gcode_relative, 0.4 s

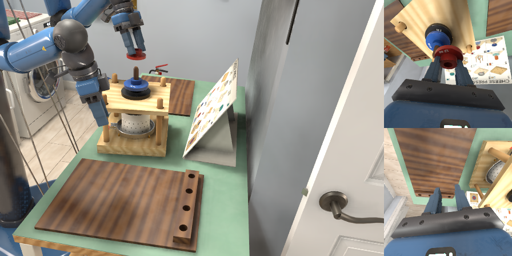R 378 -356 243, 26 3 -97, -15 99 -1, 34. L 445 -31 333, 33 -27 -91, 64 77 0, 39. Base. Camera 529 -1092 664, 11 85 -51, 99 -8 9

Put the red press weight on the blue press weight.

T2 G91 G1 X2.2 Y-46.7 Z-3.4 A0.0 B0.0 C0.0 S0.0
